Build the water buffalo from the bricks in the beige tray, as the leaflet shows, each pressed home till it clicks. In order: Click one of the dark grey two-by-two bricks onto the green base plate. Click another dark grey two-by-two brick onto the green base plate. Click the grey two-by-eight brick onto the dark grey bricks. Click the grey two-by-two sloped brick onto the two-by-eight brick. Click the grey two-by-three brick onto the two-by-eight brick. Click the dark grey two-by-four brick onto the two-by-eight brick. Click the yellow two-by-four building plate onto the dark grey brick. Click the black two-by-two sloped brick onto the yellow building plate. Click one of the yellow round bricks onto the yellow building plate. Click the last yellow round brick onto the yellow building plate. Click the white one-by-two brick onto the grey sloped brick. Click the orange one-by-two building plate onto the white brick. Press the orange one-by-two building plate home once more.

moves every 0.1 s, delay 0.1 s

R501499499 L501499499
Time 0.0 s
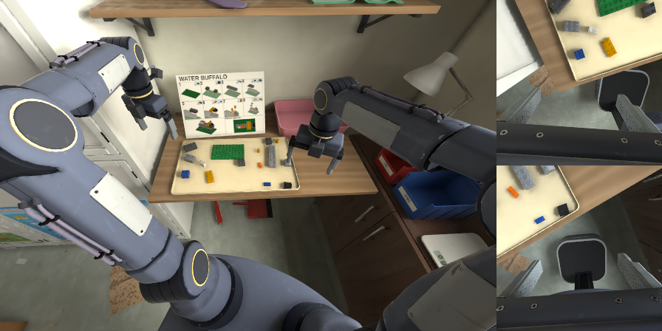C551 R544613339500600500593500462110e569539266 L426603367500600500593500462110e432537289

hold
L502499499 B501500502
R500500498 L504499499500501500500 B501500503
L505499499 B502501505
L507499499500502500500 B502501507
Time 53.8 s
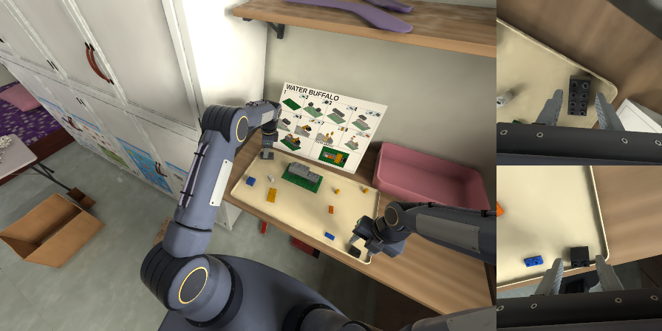C551 R588661293500600500576501435047e585538247 L519665401500600500509500600046e484573338

L499510499
L500505500500500499497
L500502499
L500500499500500500497
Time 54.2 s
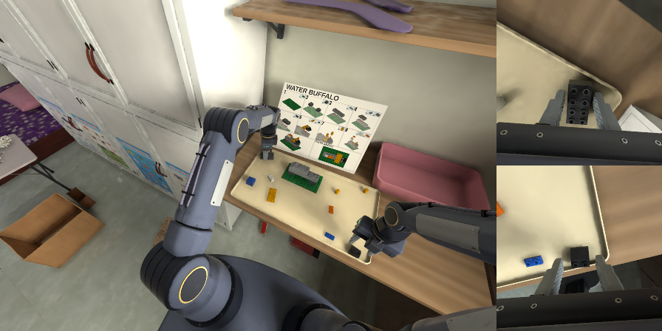C551 R588661293500600500576501435047e585538247 L519669401500600500509500600040e484575339

hold
L499499499500500500497
hold
L499499499500500500497
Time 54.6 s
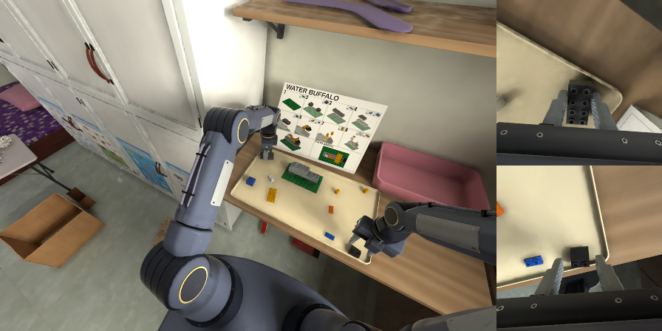C551 R588661293500600500576501435047e585538247 L519670401500600500509500600034e484575339

hold
L500499499500500500497
hold
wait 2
L499487499501500500490
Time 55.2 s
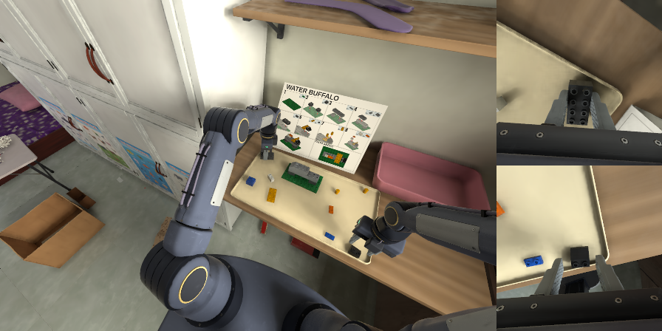C551 R588661293500600500576501435047e585538247 L519669400500600500509500600031e484575339

L500474499501501500490
L506458495500505500490
L514452488500509500500
L529463477500511500500
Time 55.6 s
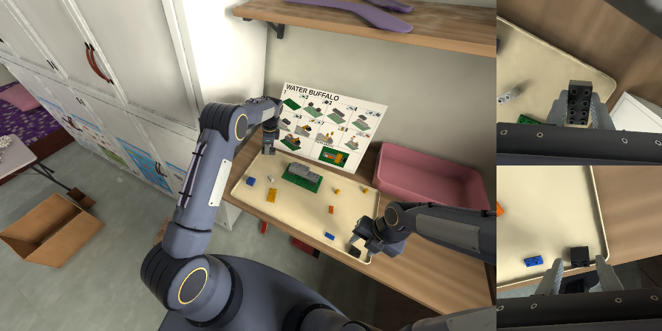C551 R588661293500600500576501435047e585538247 L521657399500600500513500599030e484571337

L542479467500512500500
L550492462499512500500e520495487
L550497462500512500500e521498488
L551499461500512500500
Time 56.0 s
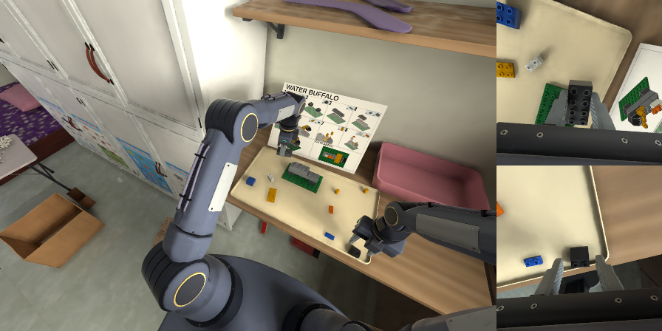C551 R588661293500600500576501435047e585539247 L538649386500600500530500595030e489565330

L552498460500512500500
L551499461500512500500
L545502465500511499500
L534509473500508499500
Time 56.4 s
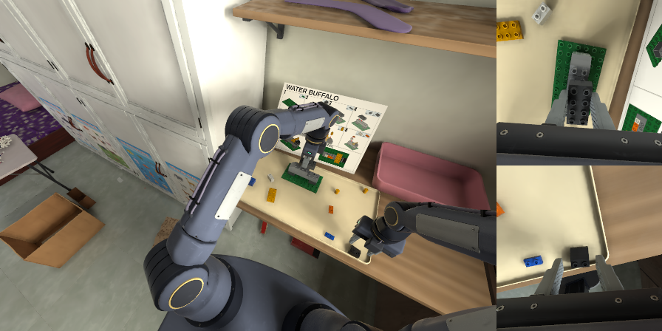C551 R588661293500600500576501435047e585539247 L559649370500600500546500589030e500565324

L520514484500505500500
L508515493
L502510498500501499500
L499505499
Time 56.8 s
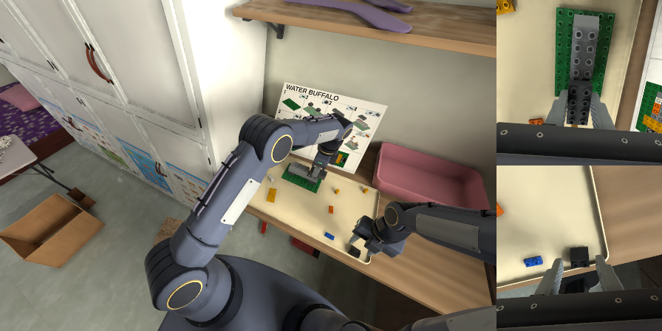C551 R588661293500600500576501435047e585539247 L567655364500600500552500586030e506569321

hold
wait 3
L498499500
hold
L498500500
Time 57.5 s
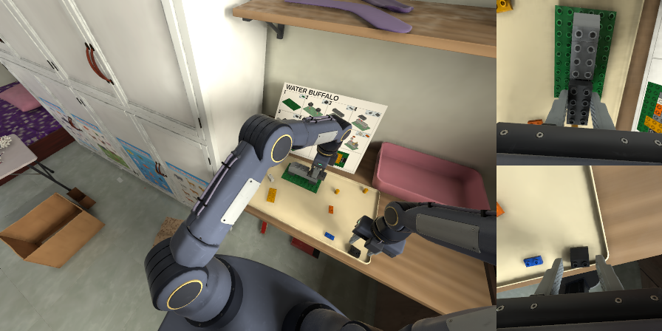C551 R588661293500600500576501435047e585539247 L567656364500600500552500585030e506569322

L498500500
hold
hold
L497500500
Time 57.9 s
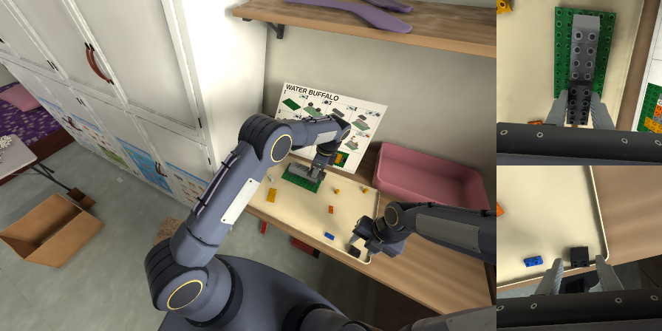C551 R588661293500600500576501435047e585539247 L567656364500600500552500585030e506569322

L496501500
L497501501
L498501500
L499502500
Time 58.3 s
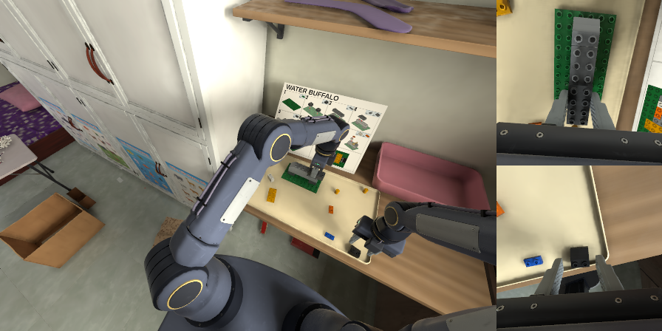C551 R588661293500600500576501435047e585539247 L566657365500600500552500585030e506569322

L498503499
L499505499
L499507499
L499510499
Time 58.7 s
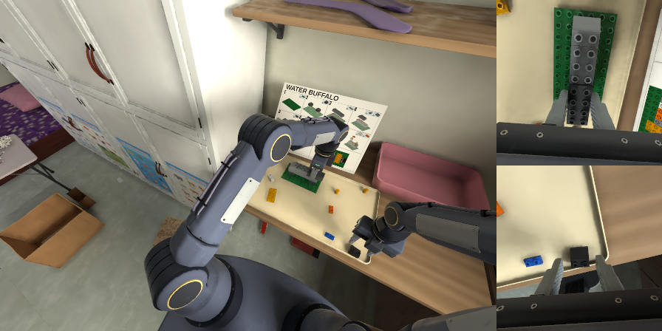C551 R588661293500600501576501435047e585539247 L566658365500600500552499585030e506569322

L499512499
L498511499
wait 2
L498505499
L498501499500500501510
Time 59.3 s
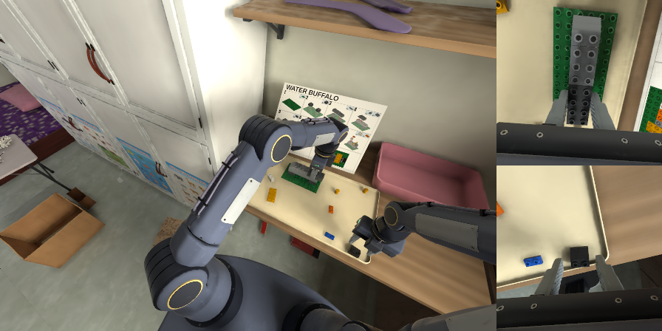C551 R588661294500600500576501435047e585539248 L566659365501600501552499585030e507570323

L498500499
hold
L499499499
hold
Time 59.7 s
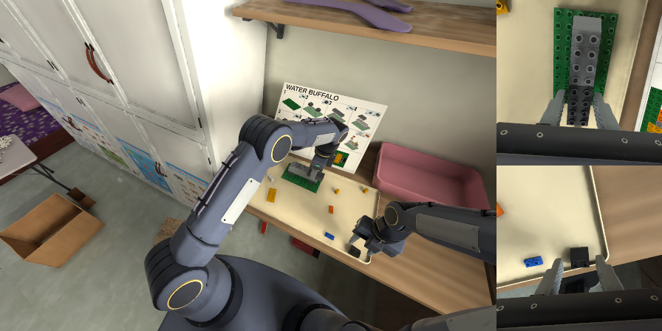C551 R588661293500600500576501435047e585539247 L566659365500600500552500585040e506570322

hold
hold
L498487499
L493476497
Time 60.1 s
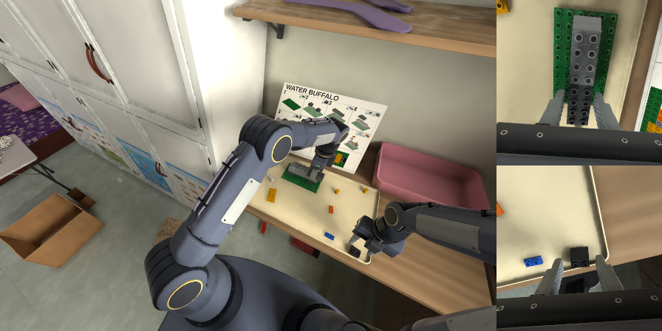C551 R588661293500600500576501435047e585538247 L566658365500600500552500585040e507570322

L475475490500496499500
L455486482499492500538
L443499478499489500500e460463491
L440509476500489500500e461469491
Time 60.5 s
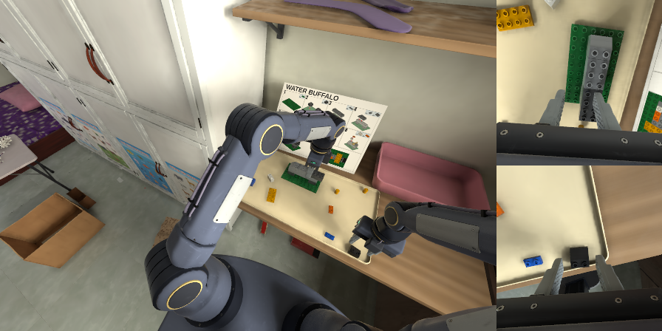C551 R588661293499600500576501435047e585539247 L557651361500600500547500588040e498559319

L440514476500489500500
L442514477500489500500
L449515480500491500500
L463515484499494501500
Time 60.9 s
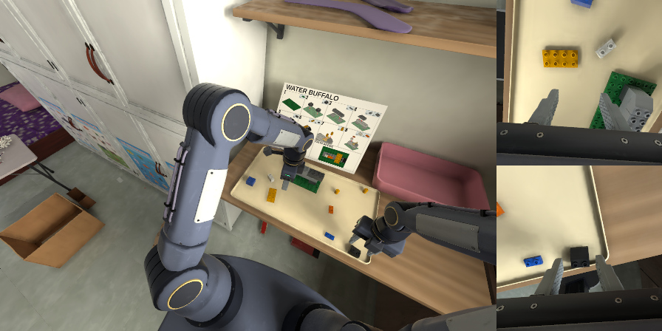C551 R588661293499600500576501435047e585539247 L532655352501600501532499595066e483548314

L479514491499497501500
L491511496
L497506499
L499502499
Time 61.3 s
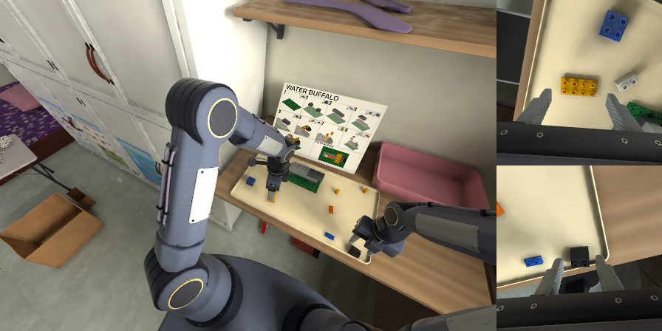C551 R588661293500600500576501435047e585539248 L522661348500600500527500596078e480546314

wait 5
L500500499
hold
hold
hold
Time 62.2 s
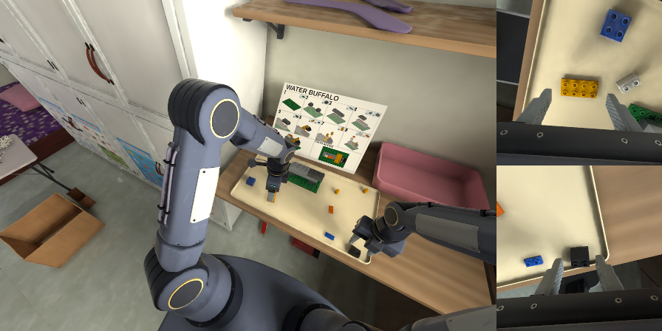C551 R588661293500600500576501435047e585539247 L522662348500600500527500596078e480546314

L500508499500500500497
L500517499
L499520499
L499516500
